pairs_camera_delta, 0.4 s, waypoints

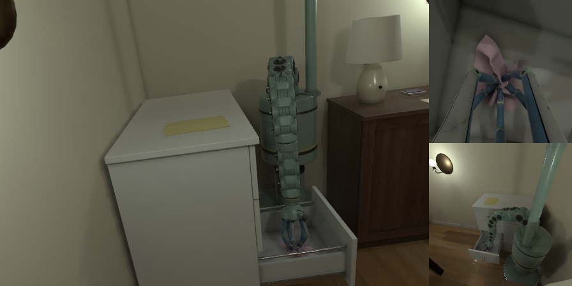R 346 448 1277, 12 99 9, -79 4 62, 5, tips 0 -8 189, 9 -3 189, 5 7 189, -5 8 189, -9 -3 189. Camera 910, -12 -93 -35

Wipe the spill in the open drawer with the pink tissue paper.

position x=+1 y=-31 z=-13 rotation rx=-0.7 ry=+0.0 rz=+0.1 grip=+10 thumb thumb_x=+0 thumb_y=+16 thumb_z=-8 index index_x=-24 index_y=+8 index_z=-12 middle middle_x=-15 middle_y=-21 middle_z=-12 ring ring_x=+15 ring_y=-21 ring_z=-12 little little_x=+24 little_y=+8 little_z=-11
